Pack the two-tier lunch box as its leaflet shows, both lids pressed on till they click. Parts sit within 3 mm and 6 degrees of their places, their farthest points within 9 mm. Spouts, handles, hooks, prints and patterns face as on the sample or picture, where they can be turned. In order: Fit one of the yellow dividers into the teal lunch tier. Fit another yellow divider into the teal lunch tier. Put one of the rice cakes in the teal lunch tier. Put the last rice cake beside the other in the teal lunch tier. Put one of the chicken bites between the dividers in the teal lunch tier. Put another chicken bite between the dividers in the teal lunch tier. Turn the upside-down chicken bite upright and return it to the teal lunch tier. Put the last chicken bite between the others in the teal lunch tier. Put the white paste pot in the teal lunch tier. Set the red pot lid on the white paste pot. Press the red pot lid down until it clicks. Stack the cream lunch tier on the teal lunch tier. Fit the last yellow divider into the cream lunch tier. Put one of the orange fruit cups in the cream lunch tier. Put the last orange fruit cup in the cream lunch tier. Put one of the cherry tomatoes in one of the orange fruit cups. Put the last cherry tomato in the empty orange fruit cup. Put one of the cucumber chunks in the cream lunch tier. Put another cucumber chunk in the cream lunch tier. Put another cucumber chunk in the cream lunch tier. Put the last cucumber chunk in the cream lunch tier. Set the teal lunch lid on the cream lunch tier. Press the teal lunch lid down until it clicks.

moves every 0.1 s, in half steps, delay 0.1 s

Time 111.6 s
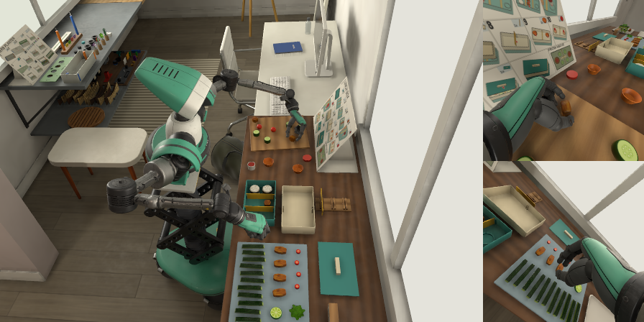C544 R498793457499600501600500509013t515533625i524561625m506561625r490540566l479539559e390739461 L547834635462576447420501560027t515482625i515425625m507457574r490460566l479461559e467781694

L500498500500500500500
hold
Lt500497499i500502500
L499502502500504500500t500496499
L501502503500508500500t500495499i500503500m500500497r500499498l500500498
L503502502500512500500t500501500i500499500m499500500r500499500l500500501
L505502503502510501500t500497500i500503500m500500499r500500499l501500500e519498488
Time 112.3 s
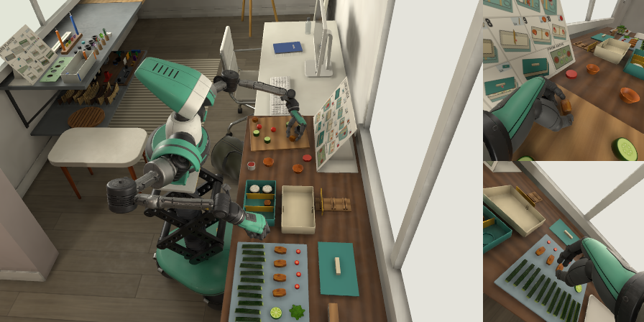C544 R498793457499600501600500509013t515533625i524561625m506561625r490540566l479539559e390739461 L547835635460575448421501562022t515479624i515427625m507457573r490460565l479461559e468782693

L503502502502506501500t500501500i500501500m500500502r500500501l500500501
L500500500t500498500i500503500m500500501
Lt500501500i499500500r500500501
Lt500499500i500501500
Lt500496500i500504500
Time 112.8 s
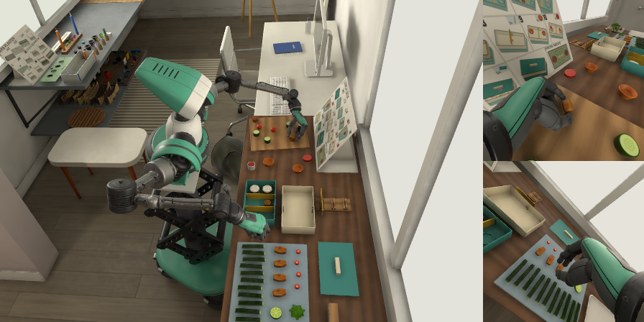C544 R498793457499600501600500509013t515533625i524561625m506561625r490540566l479539559e390739461 L547835636457576450425500566020t515478624i515428625m506457574r490460566l478461559e471782691

hold
Li500504500
Lt500497500i500504500
Li500504500
Lt500499500i500501500
Lt500497499i500503499m500500498r500500498l501500498
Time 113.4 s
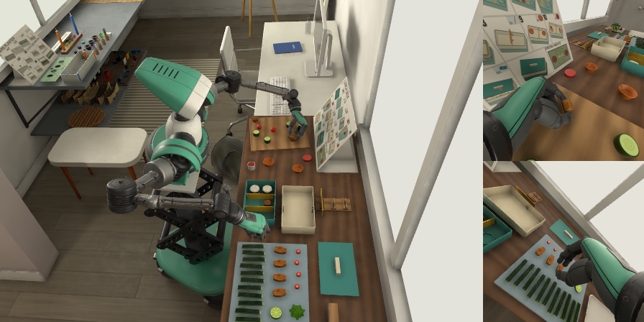C544 R498793457499600501600500509013t515533625i524561625m506561625r490540566l479539559e390739461 L547835636457576450425500566014t516474624i515433625m506457574r490460566l478461559e471782691

Lt500495499i500505499m500500497r500500497
Lm500500497l501500497
Lm500500497r500500497
Lr500499498l500499498
Lm500499498r500499498
hold
L500496500
L500492500
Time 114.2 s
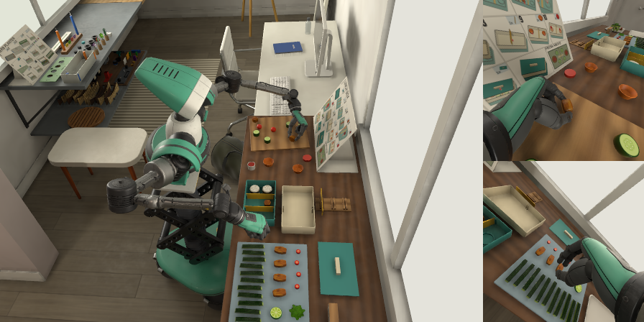C544 R498793457499600501600500509013t515533625i524561625m506561625r490540566l479539559e390739461 L547835636457576450425500566014t515473624i515433625m506456569r490459561l479460555e471782691

L500488500503502495500
L498486499510502488500
L495484497517504480500
L493486496522504476500
L494490494523504474500
